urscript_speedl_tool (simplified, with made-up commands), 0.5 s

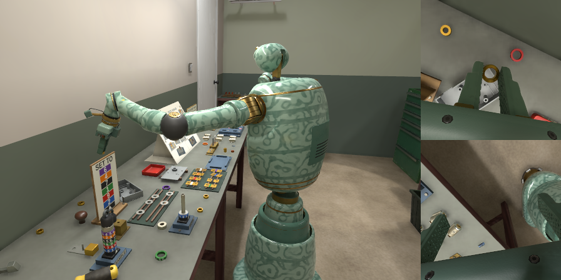R 346 360 1744, -1 100 0, 79 1 -61, 110. L -438 370 1038, -37 93 1, 2 0 100, 20. Base. Camera 558, 0 30 95, 100 0 0

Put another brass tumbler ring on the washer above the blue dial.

right: speedl(in_tool([0.000, 0.000, 0.000, 0.00, 0.00, 0.00]), a=5)
right: rq_move(0)
left: speedl(in_tool([-0.205, 0.039, -0.079, -0.09, -0.01, 0.27]), a=5)
left: rq_move(255)
set_base([0.000, 0.000, 0.000])
